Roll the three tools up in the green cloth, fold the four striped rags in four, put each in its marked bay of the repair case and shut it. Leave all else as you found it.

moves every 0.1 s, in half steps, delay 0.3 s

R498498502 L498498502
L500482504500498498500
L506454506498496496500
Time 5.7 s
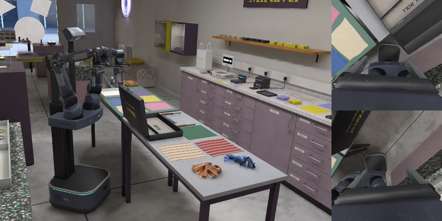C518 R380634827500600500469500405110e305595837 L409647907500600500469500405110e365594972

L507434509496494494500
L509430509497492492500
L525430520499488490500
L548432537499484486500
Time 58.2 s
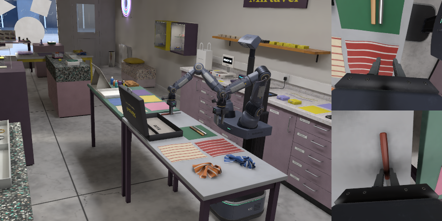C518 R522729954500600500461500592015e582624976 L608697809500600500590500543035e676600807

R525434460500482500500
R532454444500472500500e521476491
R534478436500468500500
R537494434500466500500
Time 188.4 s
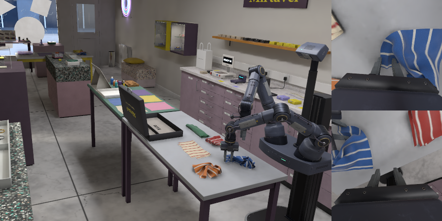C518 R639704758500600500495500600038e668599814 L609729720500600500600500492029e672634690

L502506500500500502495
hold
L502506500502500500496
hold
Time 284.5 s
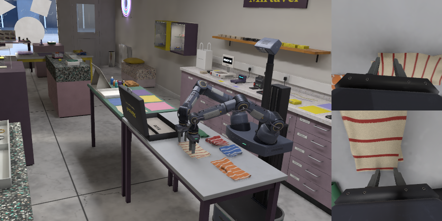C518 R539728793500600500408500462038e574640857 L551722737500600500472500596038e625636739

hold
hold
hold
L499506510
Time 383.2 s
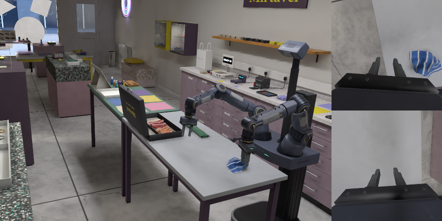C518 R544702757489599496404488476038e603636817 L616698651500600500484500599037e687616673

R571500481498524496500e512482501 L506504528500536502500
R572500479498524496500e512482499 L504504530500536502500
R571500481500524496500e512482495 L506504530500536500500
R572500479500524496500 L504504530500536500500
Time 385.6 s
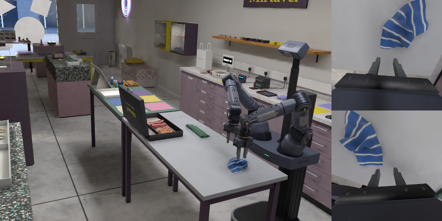C518 R615704735500600500418500557038e619614807 L619704681500600500590500543037e690613674

R519530487498506502500 L495532514
R523536486498506502500 L495538516
R523540484496506502500 L497542518
R521540481496506502500 L495540518e474522492
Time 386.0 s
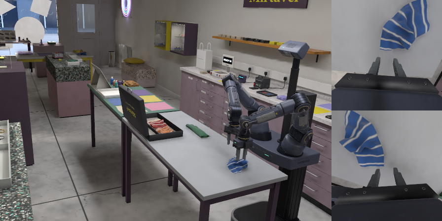C518 R616706734500600500419500558038e619615806 L619707681500600500590500543037e689614673

R521540483498508504500 L495542516
R521540483498508504500 L495542514
R519542487e490520471 L497542514
R515544491498502500500 L497542512
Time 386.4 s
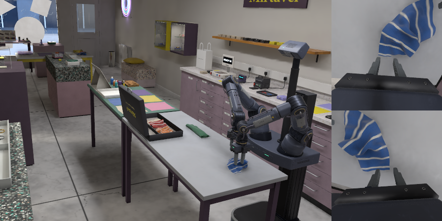C518 R621716730498600497422500562038e618617800 L617716685500600500590500543037e685617673

R508540495498502500500 L497538508
R504532496 L500530506
R502522500 L502520504
R502514500 L500512502
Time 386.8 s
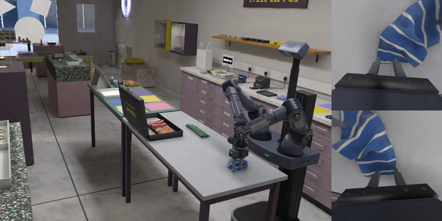C518 R624725727497600496424500565038e617620793 L616726687500600500590500543037e679621672

hold
hold
hold
R500506502500500500494 L500506502500500500494
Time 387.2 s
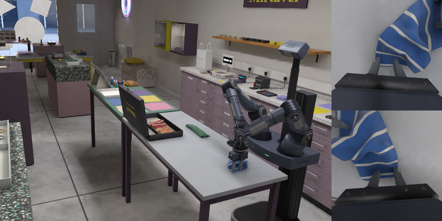C518 R625729727497600496424500565038e616622790 L616729688500600500590500543037e677623672

hold
hold
hold
L502506500500500502494
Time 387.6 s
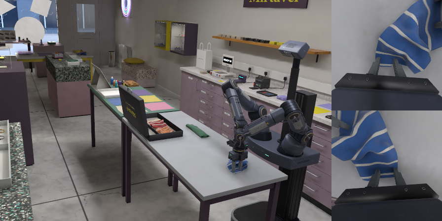C518 R625729727497600496424500565038e616622790 L616729688501600500590499543037e677624672

R500506502500500500494
L502506500500500502494
R502506502500500500494
L502506500500500502494
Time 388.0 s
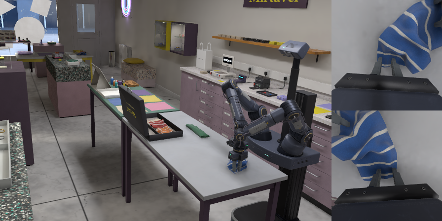C518 R625729727497600496424500565027e616622790 L616729688500600500590500543026e677624672

R502506504500500500494
L502506500500500500495
R500506504502500500495
L500506500500500502497
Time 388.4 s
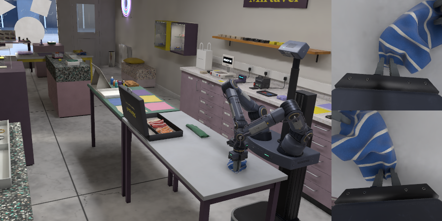C518 R625729726497600495424500565015e616622790 L616729688500600500590500543014e677624672

R500506502500500500497
L502506500500500500497
R500506504500500500497
hold
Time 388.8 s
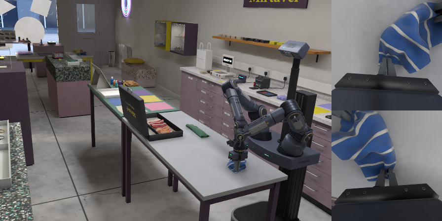C518 R625729726497600496424500565007e616623790 L616729688500600500590500543003e677624672

L502506500500500502504
hold
hold
hold
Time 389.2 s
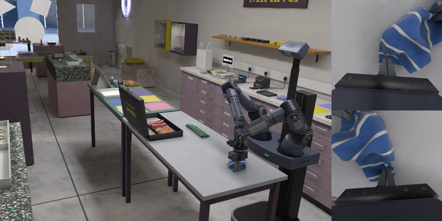C518 R625729726497600495424501565002e616622790 L616729688500600500590500543002e677624672

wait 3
R494492506502494500497 L500494500
R485478509502486500500 L498480500
R477458508502478500500 L498462500500500500492
R475446510502472500500 L498448500
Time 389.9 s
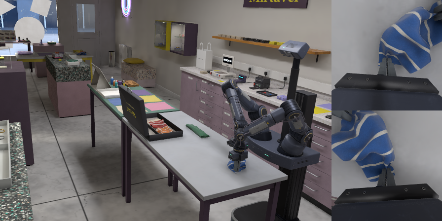C518 R625729726497600495424501565002e616622790 L616729688500600500590500543002e677623672

R471440510502470500500 L496444502
R467442508502472500500 L492444501
R467446508502472500500 L490448499
R464448506502472500500 L490448497
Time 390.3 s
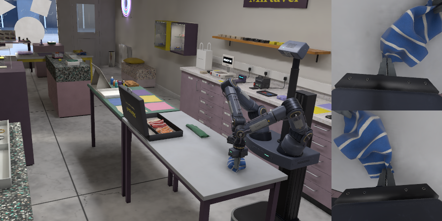C518 R621723728497600496417500556002e615621796 L615724687500600500590500543002e680621673

R464450506500474500500e492504524 L488448499
R462450503500476500500 L486448499
R462450503502476500500 L486450499
R462448503502474500500 L486448499
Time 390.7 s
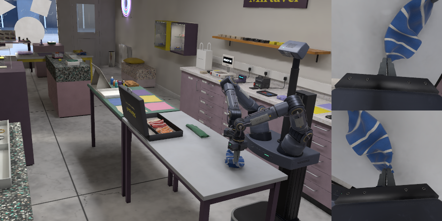C518 R614711729498600497407499537002e616619802 L613713687500600500590500543002e682617674

R462450503502474500500 L486450497
R462450503502474500500 L486448499
R462450503502474500500 L486450499
R462450503502476500500 L484450497
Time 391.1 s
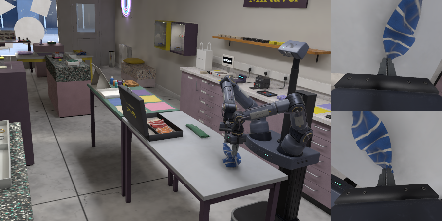C518 R605699730499600498402499517002e615619806 L610700687500600500590500543002e683615676

R460450501500476500500 L482450497
R458452499500476500500 L482450497
R456454499502476500500 L480450497
R456456497502476500500 L478454495
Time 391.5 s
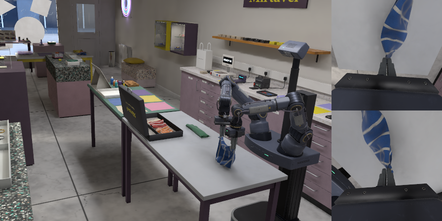C518 R596689731500600499400500499002e614619807 L606690686500600500590500543002e683614678

R454458497500478500500 L474456494
R452460495500478502500e488520473 L472458494
R450460493500478502500 L468458494
R453464491500480500500 L469462490
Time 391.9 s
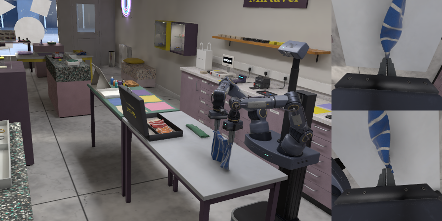C518 R587679730500600500402500481002e613621804 L602679685500600500590500543002e680614680

R455468491500484500500 L470466492
R462472493500486502500 L474472494
R468476496500488502500 L480476495
R478482497500490502500 L486480495
